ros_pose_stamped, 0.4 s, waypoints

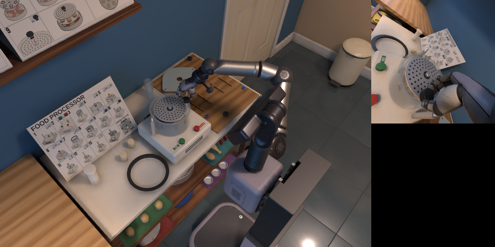R 490 -123 225, -1 0 -100, 71 70 -1, 21, tips 12 22 104, 20 57 105, 4 55 105, -8 36 47. Base. Camera -143 554 1257, 41 -44 -80, -73 -69 0
pose: {position: {x: 0.4902, y: -0.1230, z: 0.2250}, orientation: {x: -0.385, y: -0.923, z: 0.003, w: 0.005}}
gripper: {position: 0.0213}
thumb: {thumb_x: 0.0117, thumb_y: 0.0222, thumb_z: 0.1043}
index: {index_x: 0.0195, index_y: 0.0568, index_z: 0.1054}
middle: {middle_x: 0.0037, middle_y: 0.0554, middle_z: 0.1051}
ring: {ring_x: -0.0082, ring_y: 0.0358, ring_z: 0.0468}
base: {forward: 0.0000, left: 0.0000, turn_left: 0.000}

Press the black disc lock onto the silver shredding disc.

pose: {position: {x: 0.5306, y: -0.0563, z: 0.2178}, orientation: {x: -0.384, y: -0.923, z: 0.000, w: 0.004}}
gripper: {position: 0.0069}
thumb: {thumb_x: 0.0152, thumb_y: 0.0561, thumb_z: 0.0894}
index: {index_x: 0.0172, index_y: 0.0369, index_z: 0.0982}
middle: {middle_x: 0.0040, middle_y: 0.0396, middle_z: 0.0981}
ring: {ring_x: -0.0082, ring_y: 0.0358, ring_z: 0.0467}
base: {forward: 0.0001, left: -0.0001, turn_left: 0.000}
